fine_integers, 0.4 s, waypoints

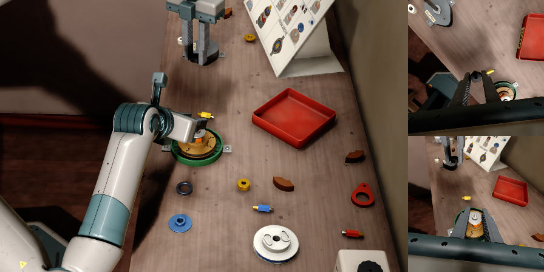R 606 -97 93, 47 67 -57, 82 -57 0, 29. L 627 87 141, 0 0 -100, 80 -60 0, 28. Base. Camera 513 -1127 951, 8 75 -66, 99 -11 0
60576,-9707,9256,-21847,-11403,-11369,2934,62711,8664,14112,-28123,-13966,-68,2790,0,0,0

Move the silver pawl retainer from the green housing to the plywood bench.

61039,-9102,6883,-21852,-11404,-11363,2934,62716,8639,14114,-28123,-13979,-64,0,10,2,-2
